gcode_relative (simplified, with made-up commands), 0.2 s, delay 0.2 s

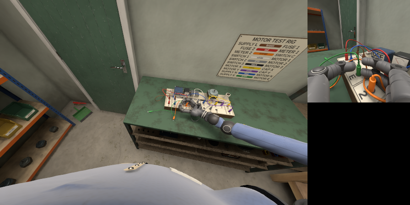R 687 -110 81, 51 85 -13, 85 -52 -5, 12, tips 0 -19 158, 15 16 159, -15 16 159. Base. Camera 129 7 755, 61 12 -79, 19 -98 -1

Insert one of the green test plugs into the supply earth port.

G91 G1 X0.0 Y0.0 Z0.0 A0.0 B0.0 C0.0 S21.7
M100 (thumb) 0.0 0.9 0.1
M100 (index) 0.0 -1.2 0.2
M100 (middle) 0.0 2.2 -0.2
